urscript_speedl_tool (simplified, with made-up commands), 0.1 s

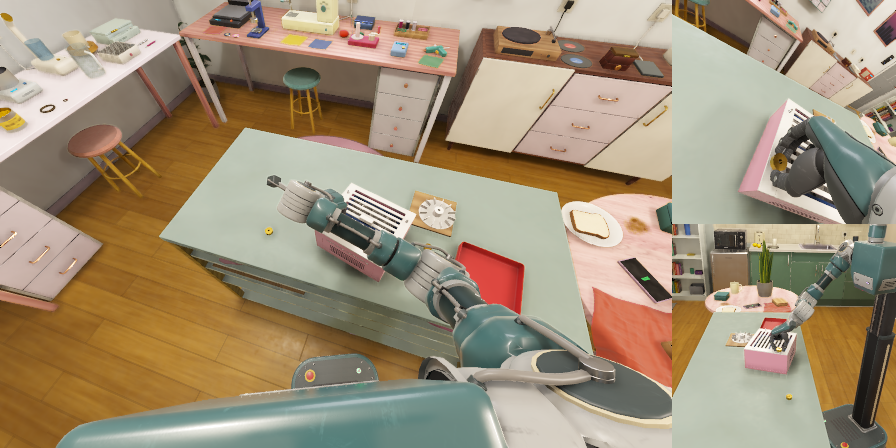R -28 595 397, -2 100 1, 62 0 78, 23, tips 15 24 124, 24 61 126, 6 61 126, -10 40 66, -21 39 60. Base. Head -5 58. Camera 729, 0 85 53, 100 0 0

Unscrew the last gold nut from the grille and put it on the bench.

speedl(in_tool([0.004, -0.001, 0.003, 0.00, 0.00, 0.00]), a=5)
rq_move(201)
set_thumb([0.002, 0.017, -0.004])
set_index([0.000, 0.000, 0.000])
set_middle([0.000, -0.016, -0.003])
set_ring([0.000, 0.000, 0.000])
set_little([0.000, 0.000, 0.000])
set_base([0.000, 0.000, 0.00])
set_head([0.00, 0.00])
